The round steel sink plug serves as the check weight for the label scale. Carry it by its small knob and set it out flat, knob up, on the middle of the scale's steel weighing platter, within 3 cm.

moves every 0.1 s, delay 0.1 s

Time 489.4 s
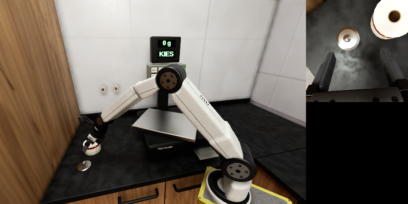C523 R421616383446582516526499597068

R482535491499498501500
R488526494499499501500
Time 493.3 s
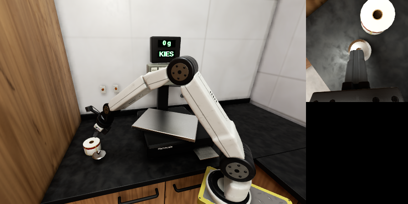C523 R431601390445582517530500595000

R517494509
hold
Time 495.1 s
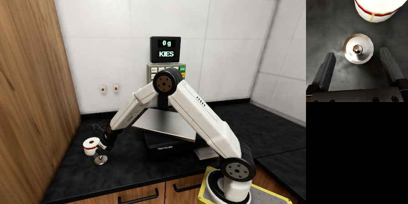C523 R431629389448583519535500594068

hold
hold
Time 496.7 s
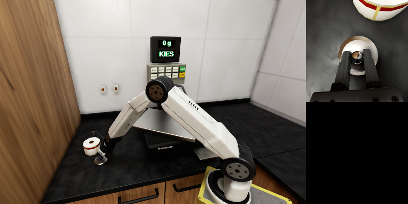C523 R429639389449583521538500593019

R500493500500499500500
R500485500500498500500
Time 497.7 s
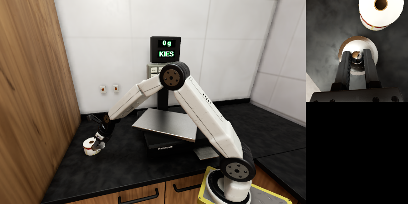C523 R429614389447583516530500595019

R500500500
hold
R501499500
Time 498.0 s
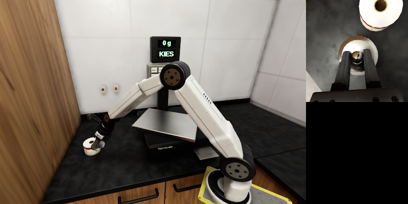C523 R429614389447583516530500595019

R504492502500501500500
R509483505
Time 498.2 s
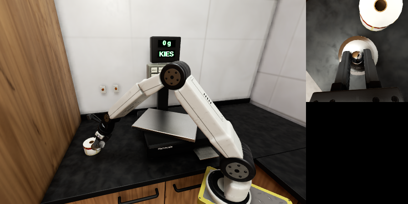C523 R429613389447583516530500595019

R516472509500502500500
R523465512500503500500
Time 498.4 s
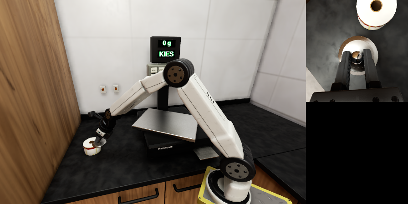C523 R432609390447583517531500595019

R531465517500505500500
R540471522500507500500
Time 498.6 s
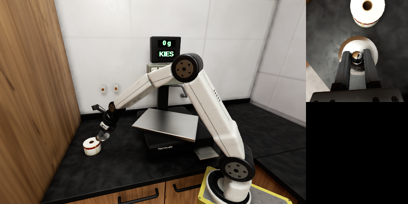C523 R437601393448583518533500594019

R546482525500509500500
R549491526500511500500
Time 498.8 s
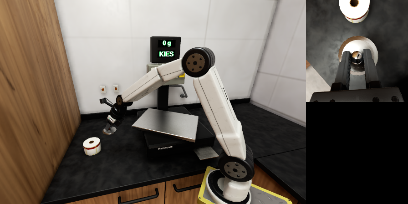C523 R446595398448583521539500592019

R550497527500512500500
R551499527500513499500
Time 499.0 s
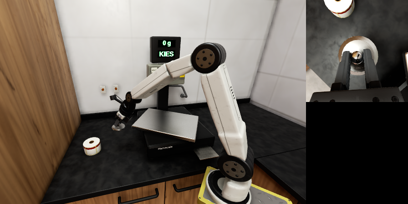C523 R457594404450583525546501589019

R551501528500513499500
R551501528501513500500
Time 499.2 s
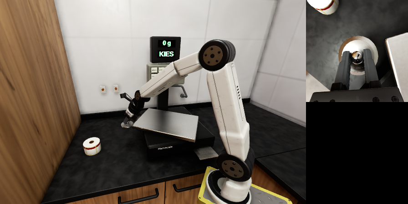C523 R468594409453583530554500584019

R551500528501513500500
R552499527500514500500
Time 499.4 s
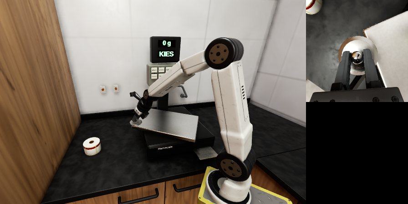C523 R479594415456583535562500578019

R552500527500514499500
R552501527500514499500
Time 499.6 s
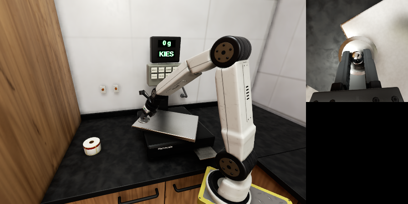C523 R490594421460583539570500572019

R551501528500515500500
R551502527500515500500
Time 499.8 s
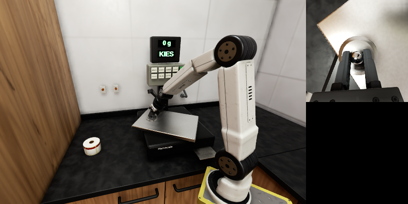C523 R501594427464583543577500564019

R547509525500514500500
R541517522500512499500
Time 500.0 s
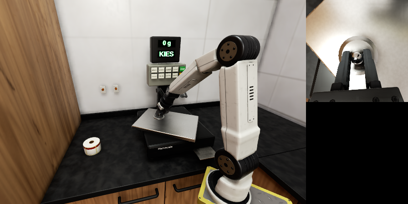C523 R511595432469583546583500555019

R529523515500509499500
R516523508500507500500
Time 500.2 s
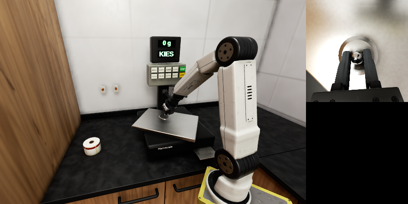C523 R519599437473583548588500548019

R507518504
R503512502500502500500
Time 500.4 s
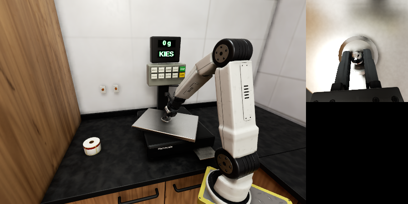C523 R522604438475583549590500544019

R501506500
hold
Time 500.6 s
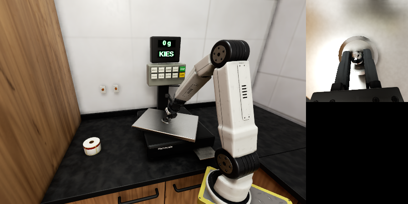C523 R522606438476583550590500544019

hold
R500502500500500500525
